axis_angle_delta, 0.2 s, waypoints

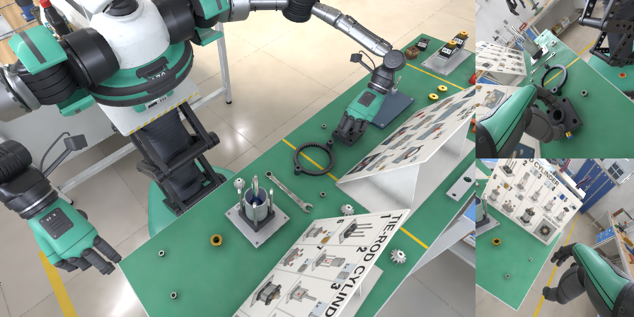R 417 -321 212, -2 1 -100, 100 9 -2, 52, tips 15 13 124, 24 80 126, 6 80 125, -10 40 66, -22 39 59. L 480 404 40, 1 0 -100, -2 100 0, 35, tips 15 -21 124, 24 -70 125, 6 -70 125, -10 -40 66, -21 -39 60. Base. Camera 756 -223 733, -50 34 -80, 65 76 -8

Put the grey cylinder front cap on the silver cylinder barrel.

right position: 0.0 0.0 -0.1; rotation: -0.07 0.02 -1.00 0.5; thumb: 0.0 0.1 0.0; index: 0.0 0.0 0.0; ring: 0.0 0.0 -0.1; little: 0.0 -0.1 0.0
left position: -0.1 0.0 -0.3; rotation: -0.19 0.98 -0.01 0.1; gripper: 1.1; thumb: 0.4 -3.6 -1.2; index: -0.2 2.1 -0.5; middle: -0.1 1.9 -0.6; ring: 0.0 -0.1 -0.2; little: 0.0 0.0 -0.2
base: -0.1 -0.1 0.0
